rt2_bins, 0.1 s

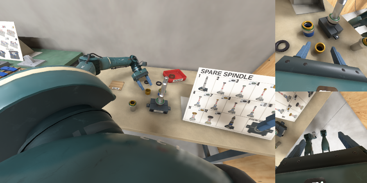R 387 -155 275, 0 0 -100, 0 -100 0, 110. L 468 361 59, -6 -79 -62, -100 7 0, 68. Base. Head 46 46. Camera 85 58 505, 48 50 -72, 72 -69 0

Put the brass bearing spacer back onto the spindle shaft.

0 128 128 128 128 128 128 0 128 127 124 128 128 128 96 128 128 128 128 128
